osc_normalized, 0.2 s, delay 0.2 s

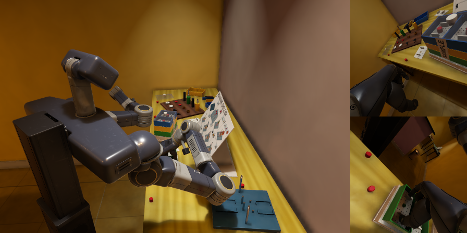R 376 -20 69, 18 17 -97, -70 71 -1, 34, tips 16 12 124, 15 77 125, 6 45 63, -10 43 56, -22 42 51. L 537 414 102, -1 -1 -100, -99 -15 1, 39, tips 15 -10 124, 15 -84 125, 6 -44 74, -10 -40 66, -22 -39 60. Base. Camera -275 -671 795, 66 59 -46, 66 -75 -2

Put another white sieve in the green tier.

[0.000, 0.003, -0.001, 0.000, 0.000, 0.000, 0.61, -0.006, 0.000, 0.000, 0.000, 0.000, 0.000, 0.000, 0.000, 0.000, 0.000, 0.000, 0.000, 0.000, 0.000, 0.000, 0.000, 0.000, 0.000, 0.000, 0.000, 0.000, 0.19, 0.000, 0.000, 0.000, 0.000, 0.000, 0.000, 0.000, 0.000, 0.000, 0.000, 0.000, 0.000, 0.000, 0.000, 0.000, 0.000, 0.000, 0.000]
